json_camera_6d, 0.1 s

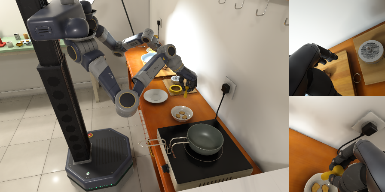R 218 -36 955, 3 81 59, 100 0 -5, 5, tips 15 35 124, 24 55 126, 6 54 125, -10 43 56, -22 42 51. L 131 -218 1274, 1 81 59, -91 26 -34, 94, tips 15 9 124, 21 -98 127, 4 -102 125, -12 -103 122, -28 -100 105. Base. Camera 688, -2 -81 -58
{"right": {"position": [0.218, -0.036, 0.955], "rotation": [0.039, -0.589, 0.807, 0.999, 0.000, -0.048], "gripper": 0.005, "thumb": [0.015, 0.035, 0.124], "index": [0.024, 0.055, 0.126], "middle": [0.006, 0.054, 0.125], "ring": [-0.010, 0.043, 0.056], "little": [-0.022, 0.042, 0.051]}, "left": {"position": [0.131, -0.218, 1.274], "rotation": [0.425, 0.526, -0.736, -0.905, 0.260, -0.336], "gripper": 0.094, "thumb": [0.015, 0.009, 0.124], "index": [0.021, -0.098, 0.127], "middle": [0.004, -0.102, 0.125], "ring": [-0.012, -0.103, 0.122], "little": [-0.028, -0.100, 0.105]}, "base": [0.000, 0.000, 0.000]}

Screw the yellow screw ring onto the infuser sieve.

{"right": {"position": [0.212, -0.028, 0.933], "rotation": [0.065, -0.582, 0.810, 0.997, 0.016, -0.069], "gripper": 0.000, "thumb": [0.016, 0.047, 0.120], "index": [0.022, 0.047, 0.123], "middle": [0.005, 0.047, 0.122], "ring": [-0.010, 0.042, 0.056], "little": [-0.021, 0.042, 0.052]}, "left": {"position": [0.152, -0.181, 1.243], "rotation": [0.369, 0.539, -0.757, -0.929, 0.234, -0.286], "gripper": 0.094, "thumb": [0.015, 0.009, 0.124], "index": [0.021, -0.102, 0.125], "middle": [0.004, -0.102, 0.125], "ring": [-0.013, -0.103, 0.122], "little": [-0.028, -0.101, 0.104]}, "base": [0.000, 0.000, 0.000]}
